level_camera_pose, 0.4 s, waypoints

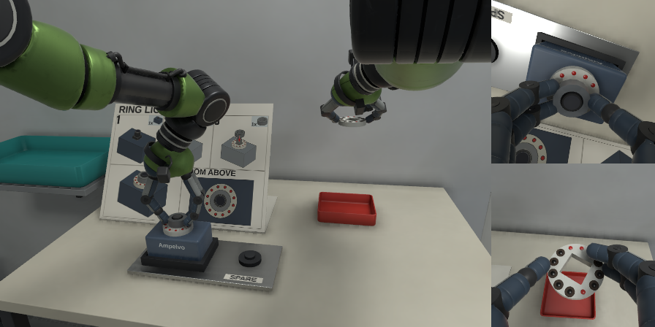R 221 174 752, 17 60 78, 99 -12 -12, 44, tips 0 -32 145, 12 22 145, -12 37 147. L -148 321 602, 1 100 -1, -100 1 1, 27, tips 0 22 144, 12 -22 146, -12 -21 146. Base. Camera 419, -2 34 94, 100 5 0
R555543438517560578599488488044t500500500i500500500m500500500 L463580401501600499400501501027t500500500i500500500m500500500 B500500500

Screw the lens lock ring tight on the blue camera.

R555543438517560578599488488029t500510498i500499500m500482496 L463580401500600500447500585012t500487495i500511497m500509497
